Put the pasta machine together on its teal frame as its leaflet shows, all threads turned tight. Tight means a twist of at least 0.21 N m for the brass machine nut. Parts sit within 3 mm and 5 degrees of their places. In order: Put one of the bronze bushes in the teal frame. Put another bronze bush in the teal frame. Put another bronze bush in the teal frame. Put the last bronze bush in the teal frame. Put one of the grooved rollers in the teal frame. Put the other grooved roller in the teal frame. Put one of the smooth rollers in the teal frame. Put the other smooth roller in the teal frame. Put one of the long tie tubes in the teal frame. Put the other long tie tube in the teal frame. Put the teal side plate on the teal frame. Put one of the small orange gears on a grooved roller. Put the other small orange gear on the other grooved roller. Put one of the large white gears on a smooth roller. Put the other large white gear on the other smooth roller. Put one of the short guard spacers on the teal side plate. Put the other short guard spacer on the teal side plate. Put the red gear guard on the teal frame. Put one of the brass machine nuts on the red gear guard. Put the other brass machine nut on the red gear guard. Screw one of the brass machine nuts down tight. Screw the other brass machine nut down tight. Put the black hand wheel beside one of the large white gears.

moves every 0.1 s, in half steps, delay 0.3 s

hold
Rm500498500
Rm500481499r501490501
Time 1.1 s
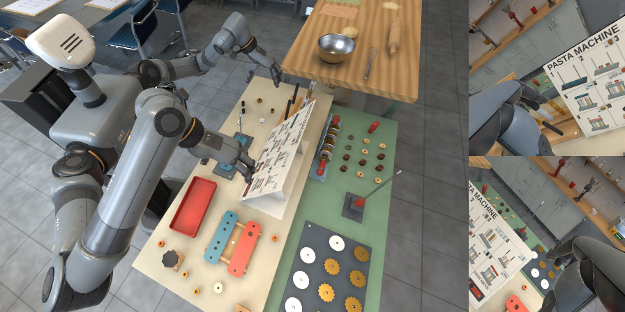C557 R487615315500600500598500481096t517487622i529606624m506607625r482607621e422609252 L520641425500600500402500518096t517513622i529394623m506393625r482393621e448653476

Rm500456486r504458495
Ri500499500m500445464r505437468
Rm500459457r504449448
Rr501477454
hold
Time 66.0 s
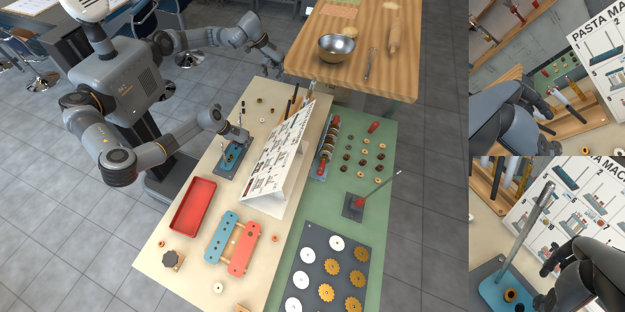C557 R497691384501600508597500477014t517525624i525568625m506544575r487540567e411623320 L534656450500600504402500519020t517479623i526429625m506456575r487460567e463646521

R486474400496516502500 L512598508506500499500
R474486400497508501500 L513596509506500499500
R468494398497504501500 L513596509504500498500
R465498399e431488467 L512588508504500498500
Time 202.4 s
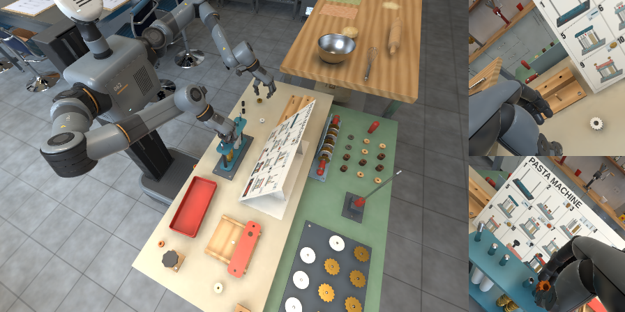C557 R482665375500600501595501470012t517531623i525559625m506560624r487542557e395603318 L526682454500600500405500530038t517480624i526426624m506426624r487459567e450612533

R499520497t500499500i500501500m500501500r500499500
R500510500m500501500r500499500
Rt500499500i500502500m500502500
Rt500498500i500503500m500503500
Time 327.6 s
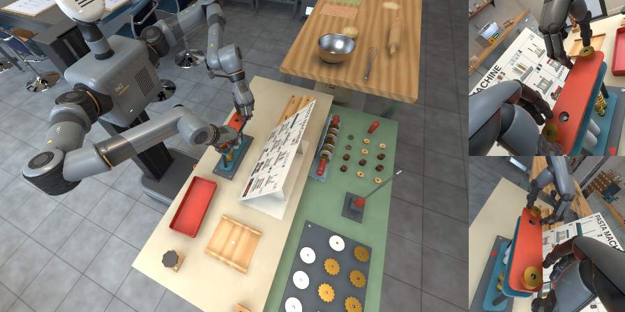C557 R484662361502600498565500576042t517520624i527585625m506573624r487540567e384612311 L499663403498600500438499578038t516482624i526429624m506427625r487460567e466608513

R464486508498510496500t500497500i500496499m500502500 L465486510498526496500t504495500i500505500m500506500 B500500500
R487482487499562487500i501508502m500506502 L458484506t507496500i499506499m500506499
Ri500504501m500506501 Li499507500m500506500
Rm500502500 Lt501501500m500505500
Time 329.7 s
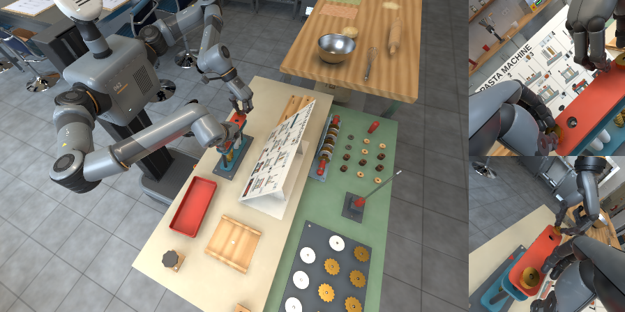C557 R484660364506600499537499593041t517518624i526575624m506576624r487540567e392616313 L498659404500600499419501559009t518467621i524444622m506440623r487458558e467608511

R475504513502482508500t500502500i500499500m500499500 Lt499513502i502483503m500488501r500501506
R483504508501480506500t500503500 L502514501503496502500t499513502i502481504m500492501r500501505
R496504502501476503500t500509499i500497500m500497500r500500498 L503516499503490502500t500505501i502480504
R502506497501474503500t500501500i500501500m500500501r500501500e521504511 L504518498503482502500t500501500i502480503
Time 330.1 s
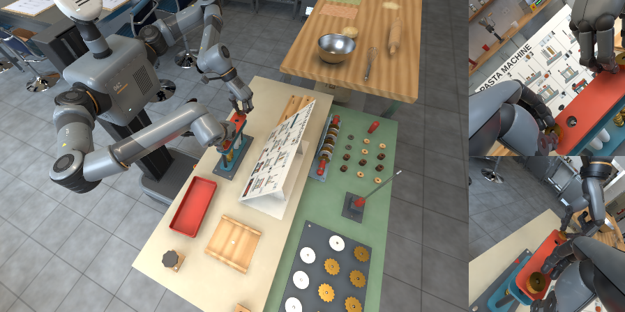C557 R479661366502600500529500596041t517518624i526575624m506576624r487540567e392617313 L497659405500600499419500559020t517473623i525441621m506432624r487459562e467608511

R502506497502474501500t500506499i500497500m500497499r500500499 L504508498503476499500i500498500
R500502500500478500500t500497500i500499500m500499500r500500501 L500502500501472498500i500505500
R496500502500484500500i500499500 L494502501501472498500
R499500502500492500500 L497502501503472499500i500504500
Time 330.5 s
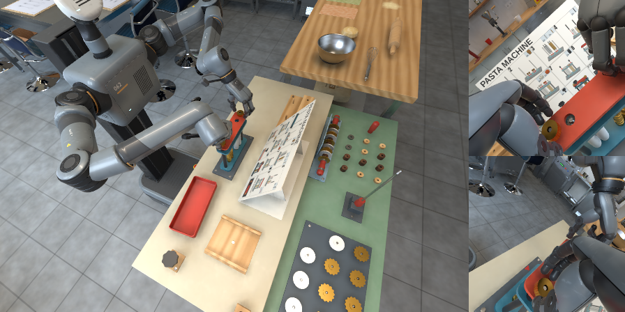C557 R478662366500600501511499599035t517523623i526574624m506574625r487541566e396618315 L498662405499600500414499551040t517480624i527420625m506427624r487460566e469609509

L500504500502472501500
L500504500500472500500
L500504500501472498500
L497504501503472499500
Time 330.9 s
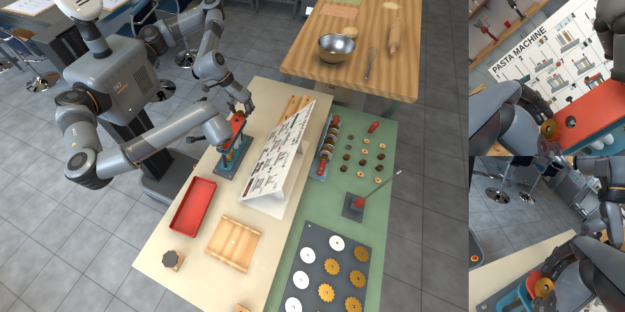C557 R478662366500600501501499600035t517521623i526573624m506573624r487540566e398619316 L497662405499600501405499531037t517480623i526427625m506427624r487460566e471610504

L497506501502474501500
L500506500502480501500
L500506500502486501500
L500506500500492500500t501499500
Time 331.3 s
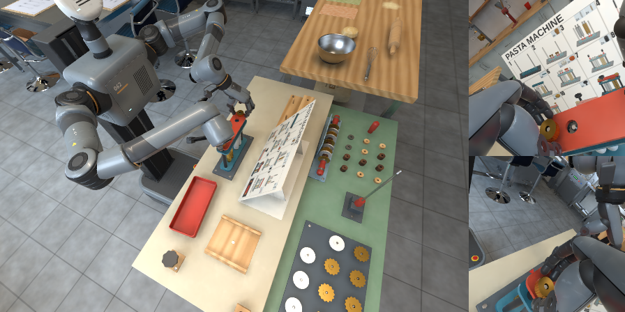C557 R478662366500600501502499600035t517521623i526573624m506573625r487540566e398619316 L497663405499600501401499510037t517480623i526427625m506427624r487460566e473610499

Lt501498500i500500499e499494497
hold
L499506502502500501500
Li500499500
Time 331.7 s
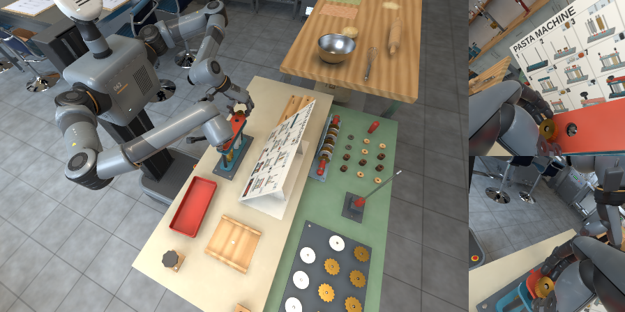C557 R478662366500600501502499600035t517521623i526573624m506573625r487540566e398619316 L497663405500600501400500501038t516481624i526427625m506427624r487460566e474610496

Lt501494499i500502500m500502499
L502502501502496501500t502490498i500504500m500505499r500500497
L503500499500492500500t502486498i500506500m500506499
L504498498499490502500t502487498m500505499r500500497
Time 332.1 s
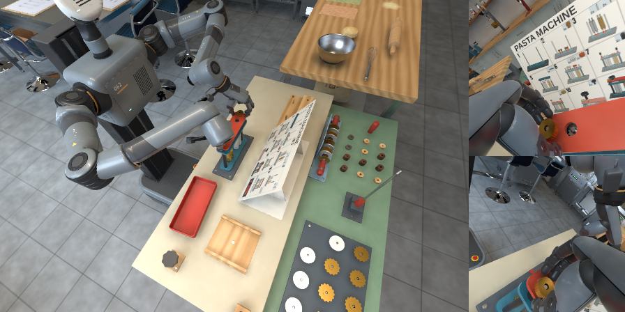C557 R478662366500600501502499600035t517521623i526573624m506573625r487540566e398619316 L497663405500600501400500501038t516480624i526426624m506427624r487460566e474609496

L504496498499488502500t502490498i500505499m500503499r500500497
Lt502493499i500504499m500501499r500500497
R500500500 Lt503495499i500502499m500499500r500500497
Lt503496500
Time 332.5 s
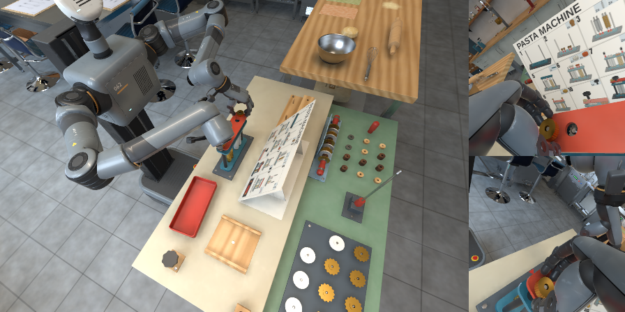C557 R478662366500600501502499600035t517521623i526573624m506573625r487540566e398619316 L497663405499600501400499494035t515479624i526426625m506430624r487460563e474609494

L502496497t503497500i500501500m500498501r500499499
Lt502498500r500499501
L500496496499496497500r500500502
L500494496498490496500t502498500i500499500m500499500r500500503
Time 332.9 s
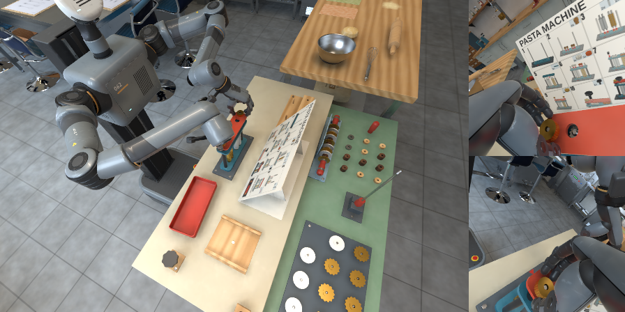C557 R478662367500600501502499600035t517521623i526573624m506573625r487540566e398619316 L497663405499600501400499492036t515480624i526426624m506429624r487459560e474609494

L502492494497488498500t503499500i500501500m500498500r500500506
L502492494498490499500t504498500r500501505
L501496498500494500500t501500500i500501500m500499500
L500498500500496500500
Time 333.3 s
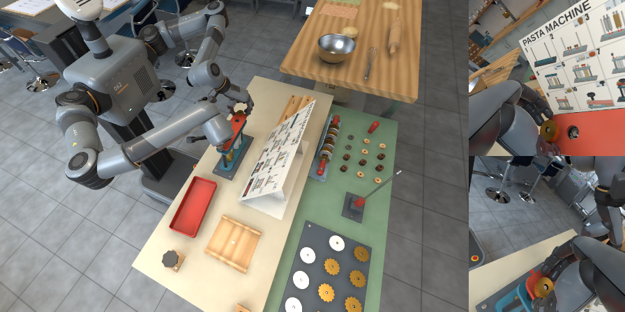C557 R478662366500600501502499600035t517521623i526573624m506573625r487540566e398619316 L497662404500600500401500486036t516480624i526426624m506428624r487459563e475609492

L499500502
hold
hold
hold
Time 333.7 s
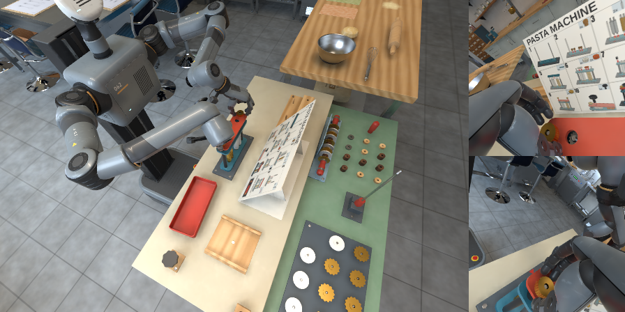C557 R478662366500600501502499600035t517521623i526573624m506573625r487540566e398619316 L497661404500600500401500483036t517480624i526427624m506427624r487460567e475609491

Rt500503500i500496500m500496500 L499502502t500495500i500504500m500504500
Rt500504500m500495500 Lm500505500
Ri500496500m500495500 L501502503t500495500i500504500m500505500
Rt500503500i500496500m500495500 Lt500495500i500504500m500505500
Rt500503500i500496500m500495500 L499500502t500501500i500504500m500505500
Rt500498500i500496500m500495500 L499500502500502500500t500501500i500504500m500505500
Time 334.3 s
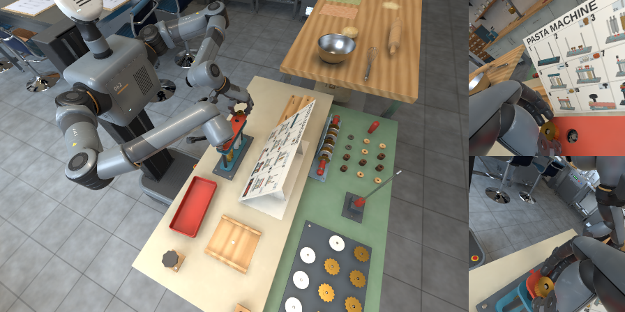C557 R478662366500600501502499600029t517523623i526569624m506569625r487540566e398619316 L497662404500600500401500483029t517476624i526431624m506431624r487460567e475609492

R500500500500512500500i500496500m500500499 L502500501500514500500i500502500m500501500
R500500500500526500500t500503500i500499500m500498499e477488488 L500500500500532500500t500492499m500502499r500500499
R498500499498546499500t501511498i500497499m500495498r500500498 L497500501500554500500t501487497i500503499m500503498r500500497
R500500500498564499500t501518496i500494498m500492497r500500497 L497500501500572500500t500490498i500502499e477496564
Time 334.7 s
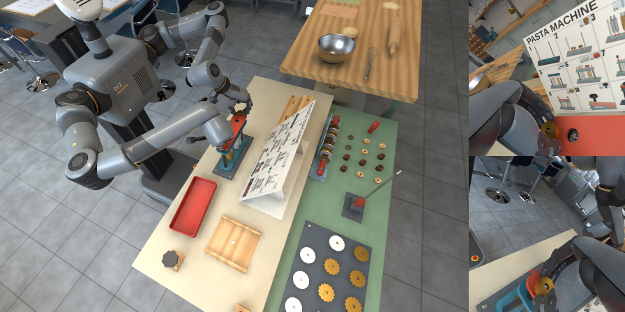C557 R478662367500600501503499600025t517523623i525565625m506565625r487540566e397619316 L497662404500600500401500485025t517476624i525434625m506435625r487460567e475610493

R500500500500578500500t501517496i499492498m500491497 L497500501500588500500t500490498i500504499m500504499r500500497
R502500501500588500500i499491498m500490497r500500497 L497500501500600500500t500489497m500505498r500500497
R502500501500588500500r500500497 L499500502497602501500t500488497i500506499m500507498r500500497
R502500501501582498500m500490496 L499500502497598501500t500486496i499508498m500508497r500500497e474490540
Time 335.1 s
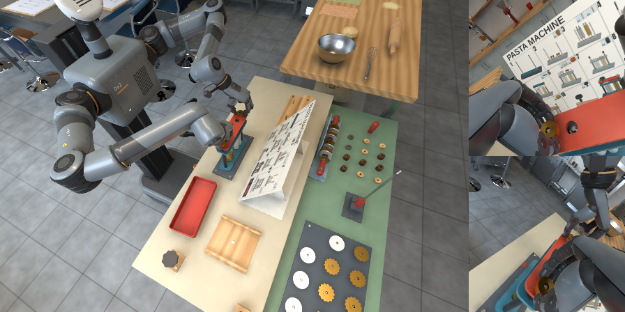C557 R478662367500600500541500591021t517527623i525564624m506565624r487540564e387614311 L497662404500600501405500530022t518473624i525434624m506435624r487460564e470609506

R501500498501578498500i499493497r500500497 L500500500499590502500t500485495i499509497m500509496r500500497
R501500498500576500500 L500500500500586500500m500510496
R501500498500576500500 L499500502500586500500t501485496r500499498
R501500498500576500500t502517495r500501498 L499498502500588500500m500509497e522528474
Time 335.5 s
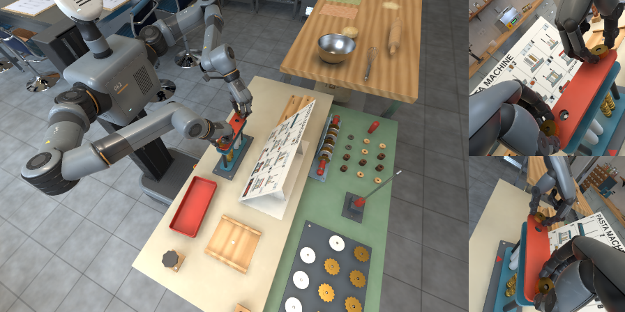C557 R478662367500600500588500548020t517527623i525563624m506564624r487540561e380609309 L497662405501600500451500587021t517472623i525434625m506435624r487460560e465608514

R501500498498578499500 L499498502499590502500
R503500499498584499500e551496521 L499498502501596503500r500499499
R503500499500588500500r500501499 L499498502502602501500
R501500498500592500500 L499498502502608501500
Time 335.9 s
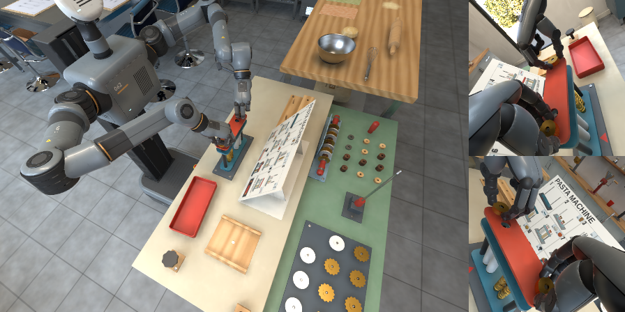C557 R478662367499600501600501492020t517527623i525563624m506564624r487541558e385610311 L497662405502600500515500599021t518472623i525434624m506435624r487459558e469613509

R501500498500594500500t502515496i500495499m500492497r500501499e573494545 L499498502502608501500t500487496i499507498m500508497r500499499e528518401
R499500497498586499500t502506499i500498500m500496499 L499498502501598498500t499495499i500503500m500504499
R498500499497574501500t502500500i500501500m500499500r500499501e556488546 L500498500501586498500t498501500i500499500m500499500r500501500
R498500499499556502500t502499500i500502500m500501500r500499501e540476541 L500498500501566498500t498502500i500498500r500501501
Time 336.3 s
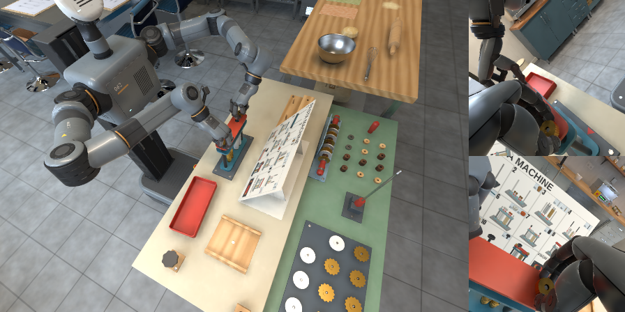C557 R479662367500600501573501432020t515526623i525562624m506564624r487542557e399609319 L497662405500600500580500560020t519472623i525435624m506435624r487458557e476619491

R498500499500540500500t502499500i500502500m500502500e524470530 L501500498501546498500t497502500i500497500m500498500
R498498499500522500500t501499500i500502500m500503500 L499500497502524497500t498501499i500497500m500498499
R500498500t501497500i500505500m500505500 L498500499503508499500t499504499i500495500m500495499
R502500501t501496500i501506500m500506500r500499504 L499500502t499505500m500495500r500501504
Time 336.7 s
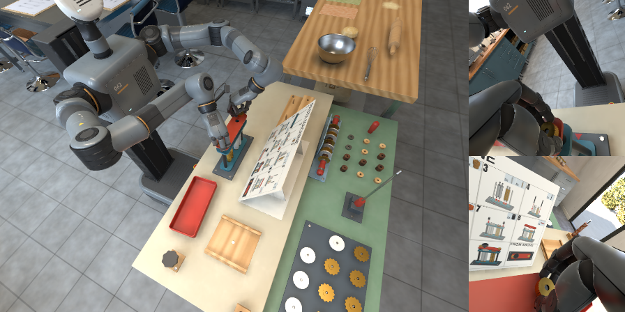C557 R479662366500600500531500405025t515523623i525564624m506565625r487542558e408604327 L497662406500600499600500506025t519474624i525434624m506433625r487459557e478620477

Ri501506501r500499505 Li500497500r500501505
R499500502500498500500t501499500m500503500r500499506 Li500498501r500501506
R499500502500490500500r500500505e493484500 L500500500498488499500r500500505
R501502503500482500500t500501500r500500504e487472499 L500500500498476499500r500500504
